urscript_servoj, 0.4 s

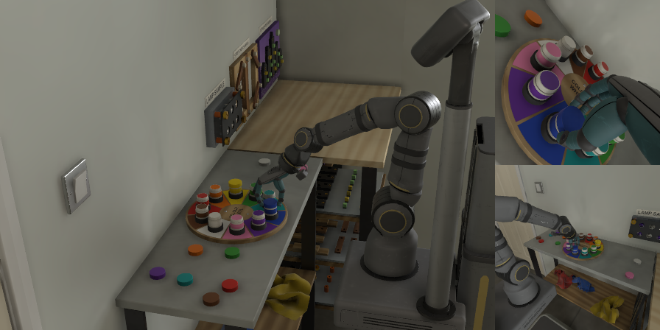R joints -3 -16 -24 136 21 26 -43, 396 -81 60, 0 -1 -100, 100 8 0, 35, tips 12 15 104, 19 62 105, 2 63 105. Torso joints 448. Base. Camera -4 1459 952, 26 -86 -44, -96 -27 -4
servoj([-0.0550, -0.2713, -0.4218, 2.3652, 0.3651, 0.4602, -0.7524])
rq_move(145)
set_thumb([0.012, 0.015, 0.104])
set_index([0.019, 0.062, 0.105])
set_middle([0.002, 0.063, 0.105])
set_torso([0.448])
set_base([0.000, 0.000, 0.0000])

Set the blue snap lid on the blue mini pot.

servoj([-0.0533, -0.2736, -0.4193, 2.3667, 0.3620, 0.4614, -0.7493])
rq_move(100)
set_thumb([0.012, 0.008, 0.104])
set_index([0.019, 0.070, 0.105])
set_middle([0.003, 0.071, 0.105])
set_base([0.000, 0.000, 0.0004])
